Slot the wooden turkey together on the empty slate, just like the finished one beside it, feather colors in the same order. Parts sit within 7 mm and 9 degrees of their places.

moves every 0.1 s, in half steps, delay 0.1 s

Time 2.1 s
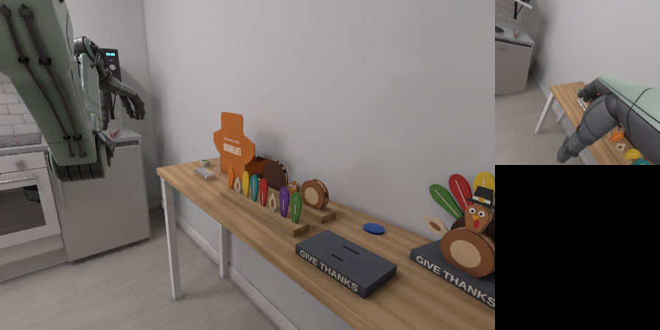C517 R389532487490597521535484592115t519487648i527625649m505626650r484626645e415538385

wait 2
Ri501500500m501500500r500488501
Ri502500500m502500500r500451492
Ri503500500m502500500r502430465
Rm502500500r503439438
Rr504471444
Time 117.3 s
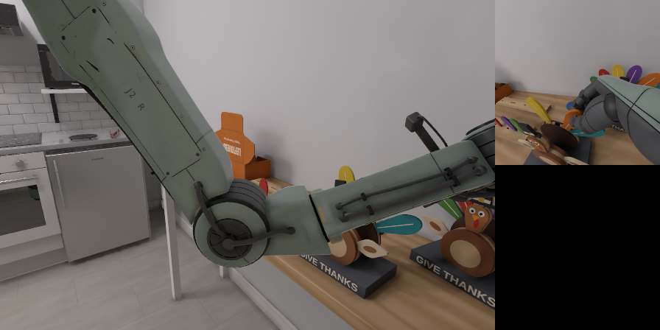C517 R578560381462572558581496559002t520546649i531567650m508567650r487552567e496549335

Rt500499500i500501500m500501500
hold
R500500500t500499500i500501500m500501500
Ri500502500m500502500
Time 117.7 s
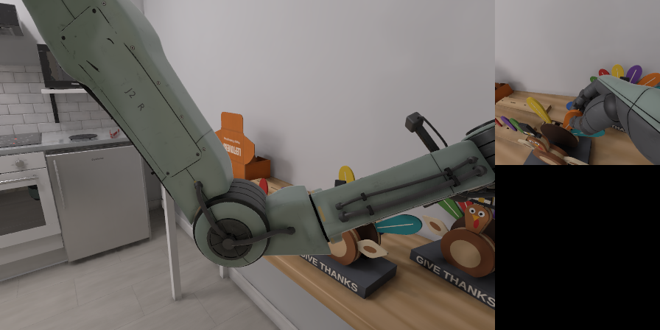C517 R578560381462572558581496559005t520544649i531569650m508568650r487552567e496549335

Rt500495500i500505500m500505500r500500501
Rt500494500i500505500m500505500r500498505
Rt500495500i500503500r500499506
Rr500499506
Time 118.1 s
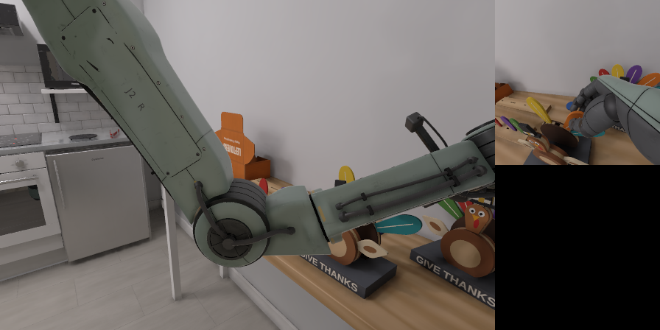C517 R578560381462572558581496559014t520540649i531573650m508573650r487551570e496549335

Rr500499506
Rr500498505
R504492496r500498505
R509478487
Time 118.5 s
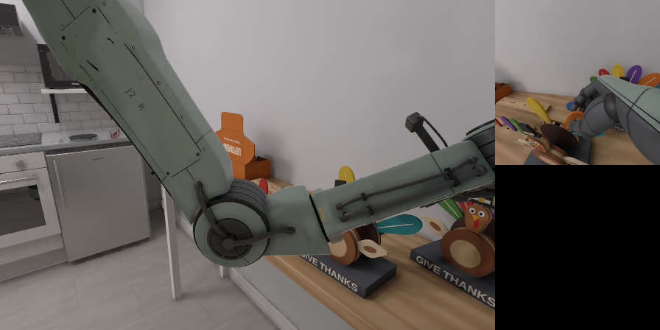C517 R579559381462572558581496559016t520538649i531573650m508574650r487549578e497548335

R516464478
R519454474
R521444486498500498500
R523436510491500495500
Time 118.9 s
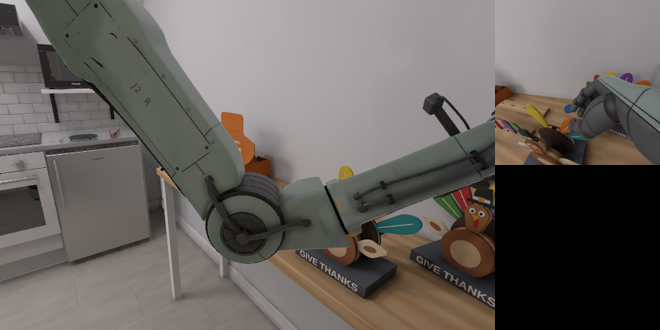C517 R583549377462573557581496558016t520538649i531573650m508574650r487548580e503544332

R514442537483500488500
R499454564476500482500
R482470580472500481500
R473482583470500479500
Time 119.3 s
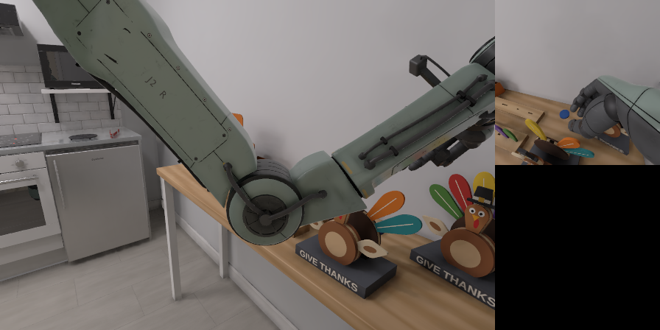C517 R584540386470583546581496559016t520538649i531573650m508574650r487548580e507542337

R465492582470500479500
R460500581470500479500
R456506579470500479500
R454508577470500479500
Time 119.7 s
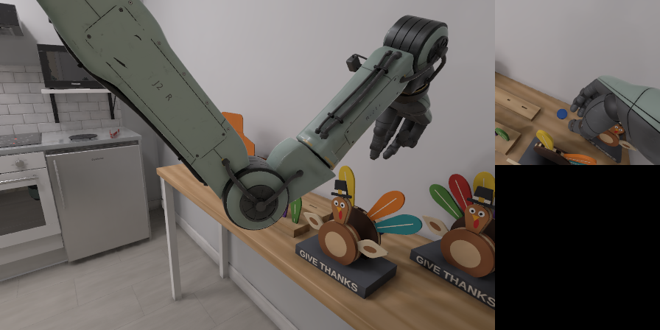C517 R577539403485596525580497559016t520538649i531573650m508574650r487548580e503544351

R452512576470500479500
R450516574470500479500
R449518570469500477500
R447522568469500477500
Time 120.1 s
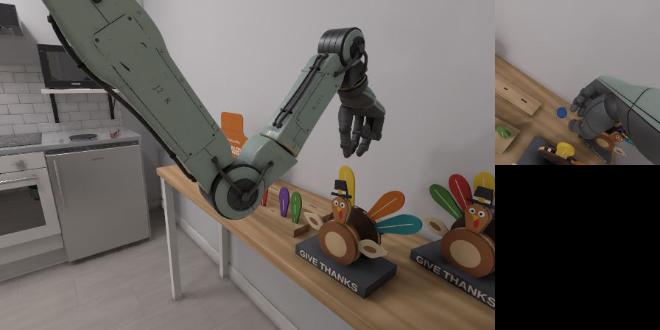C517 R565543420504600499580498560016t520538649i531573650m508574650r487548580e490548367

R445526566470500479500
R445528564470500479500
R442532562470500479500
R442534559470500479500
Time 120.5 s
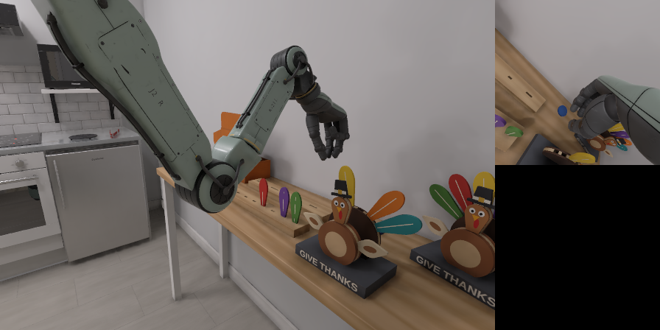C517 R553549434520595476580498560016t520538649i531573650m508574650r487548580e477550377

R441538555470500479500
R439540551470500479500
R439544547470500479500
R438548543470500479500
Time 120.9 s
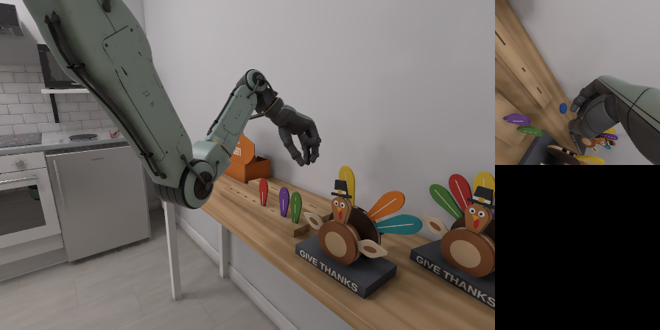C517 R542556443533584457580499560016t520538649i531573650m508574650r487548580e468551381

R439554535472500479500
R440562526474500481500
R451562515480500486500
R472552501489500493500
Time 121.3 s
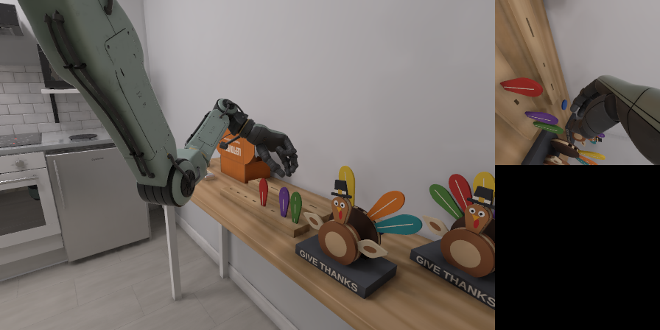C517 R529568449544567441580499560016t520538649i531573650m508574650r487548580e459551384

R489536493496500498500
R498516496
hold
hold
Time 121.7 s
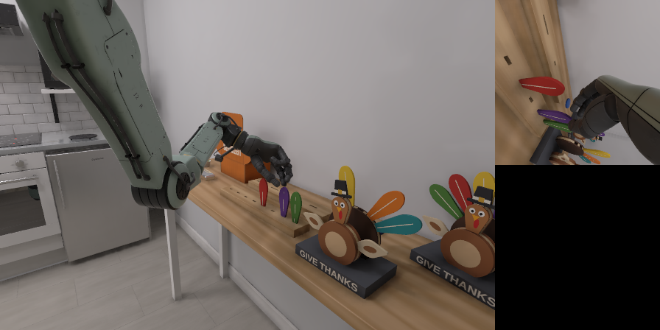C517 R527574449546564439580500560016t520538649i531573650m508574650r487548580e456552382

hold
R505516493
R511532487500502502500
R512540485
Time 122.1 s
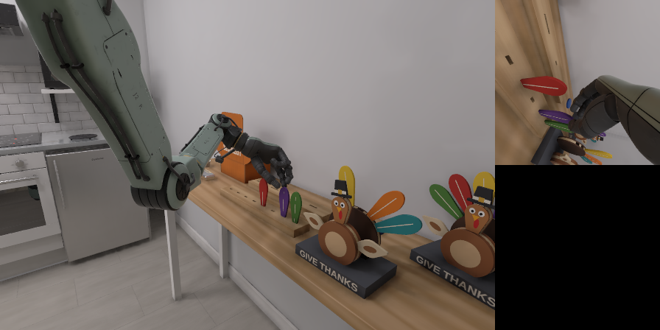C517 R527577448545565439580500560016t520538649i531573650m508574650r487548580e456553382

R511538487
R505524491
hold
hold
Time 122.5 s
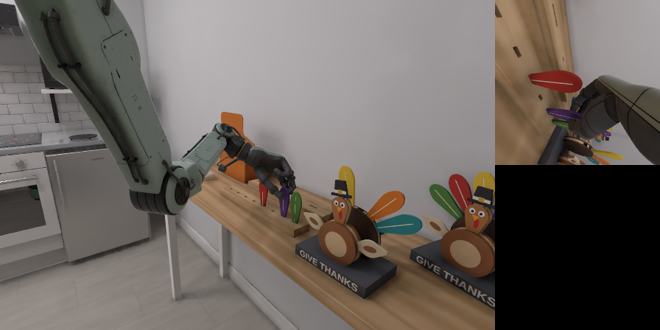C517 R529583446545565438581501559016t520538649i531573650m508574650r487548580e456554379

Rt500503500i499498500m500498500
Rt500506500i499495500m500495500
Rm500495500
Rt500505500i500495500m500495500
Rt500505500i500495500m500495500
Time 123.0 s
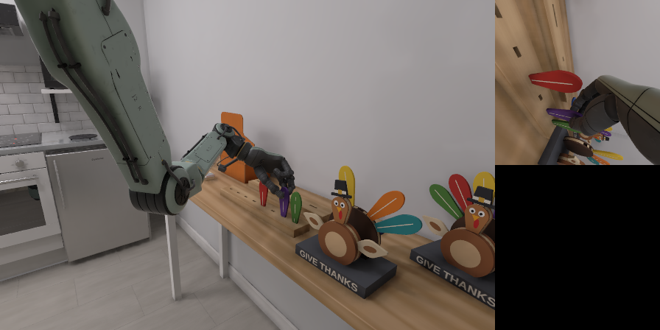C517 R529583446545565438581501559005t520544649i530569650m508568650r487548580e456554379

Rt500505500i500495500m500495500
Rt500502499i500499499m500499499
Rt500507497i500498498m500498498r500500499
Rt501511496i499497498m499497497r500500496
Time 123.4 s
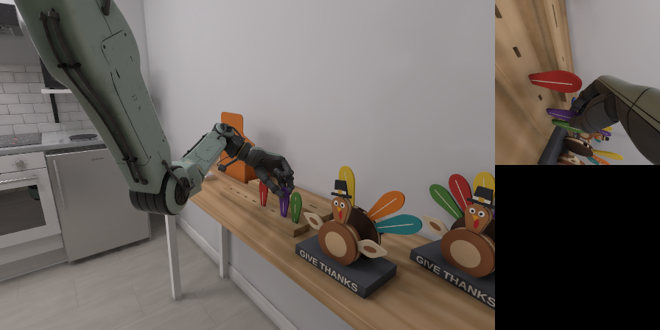C517 R529583446545565438581501559003t520545649i531567650m508567650r487548580e456554379

Rt501511496i499495498m499495497
Rm499495498r500500496
Rr500500497
Rr500500497
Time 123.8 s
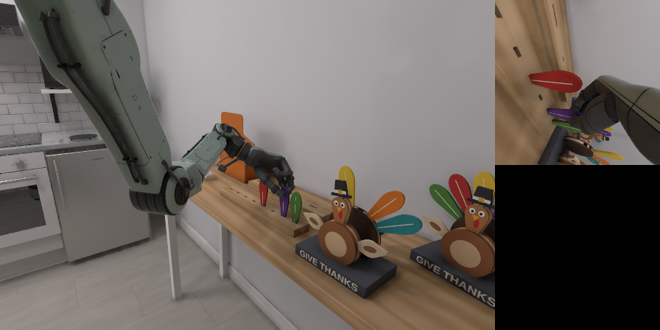C517 R529583445545565438581501559002t520546648i531567650m508567650r487548575e456554379

Rr500500497
Rr500501497
R500498498
R500484498r500501497
R502470500
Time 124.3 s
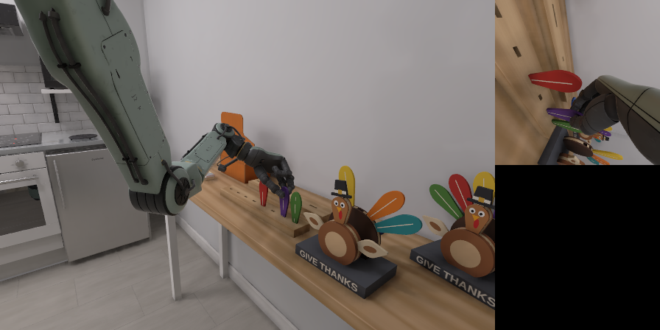C517 R529582445545565438581501559002t520546648i531567650m508567650r487549570e456554379

R504460502
R506458501r500501498
R524452501
R544446501502500500500
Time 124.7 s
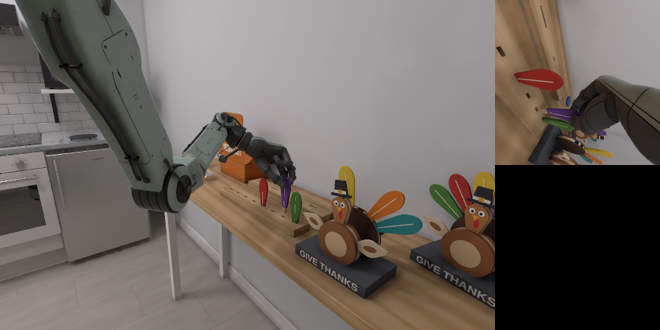C517 R532572446545565439581500559002t520546648i531567650m508567650r487550568e458553381

R563442489504500502500r500502500
R573442472504500502500
R575446454506500503500
R572448442506500503500
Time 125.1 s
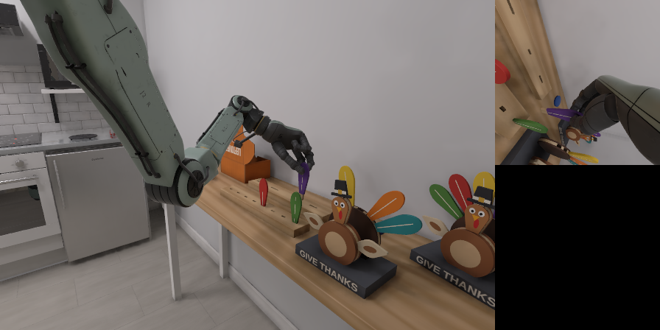C517 R545561442544567440581500559002t520546648i531567650m508567650r487552568e463551383

R567450434506500503500
R563454429506500501500
R558456425506502501500
R554454424506502503500
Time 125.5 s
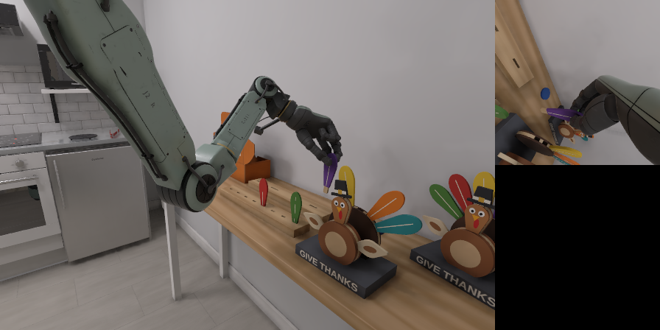C517 R559551427542572444581499559002t520546648i531567650m508567650r487552568e471551379

R550454420506500503500
R543458415506500503500
R535468410506500503500
R524482409506502501500
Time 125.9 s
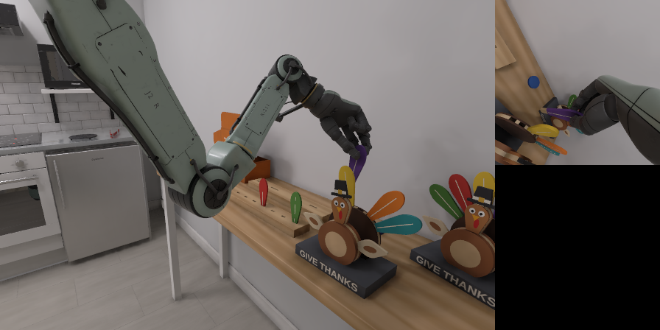C517 R570542409539576448581498559002t520546648i531567650m508567650r487552568e478551373

R507506419504502502500
R495528436
R490534465
R493530491
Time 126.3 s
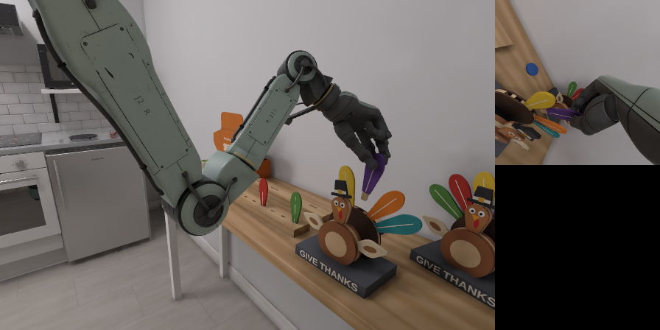C517 R571545393538578450581497558002t520546648i531567650m508567650r487552568e475555362

R496518500
hold
hold
R500500500
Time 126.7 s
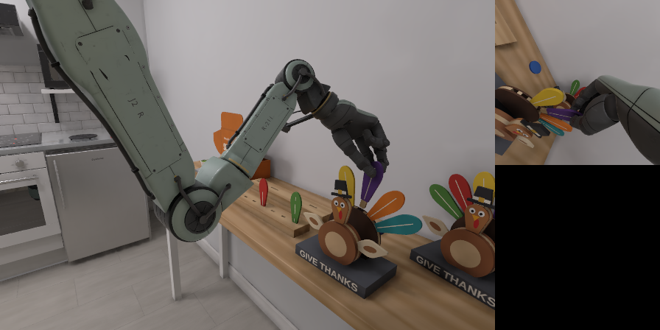C517 R571547393538578450581498558002t520546648i531567650m508567650r487552568e474556361

hold
R498502500502494500500
R496502500502490500500
R496506500
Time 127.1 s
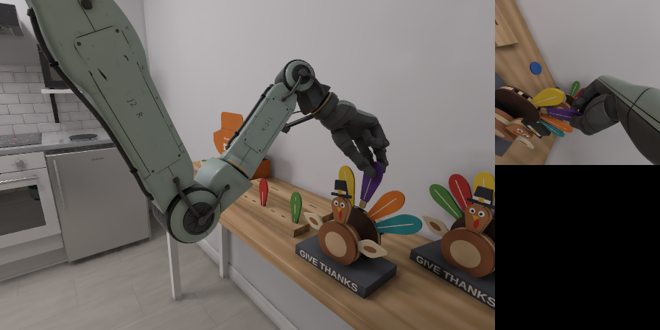C517 R570548393540578452579497561002t520546648i531567650m508567650r487552568e473556360

R498510500502498500500
R498514502500498500500
R498518502
R498522504500500502500
